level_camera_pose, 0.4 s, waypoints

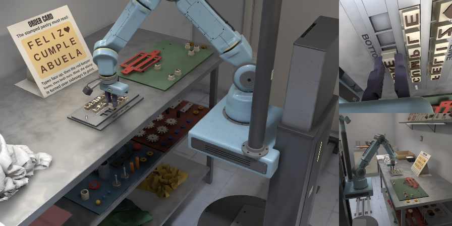R -229 843 1376, -1 100 0, -84 -1 54, 17. Base. Camera 1739, -1 55 84, 100 1 0
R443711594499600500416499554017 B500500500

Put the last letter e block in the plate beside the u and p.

R443713594499600500416499554010
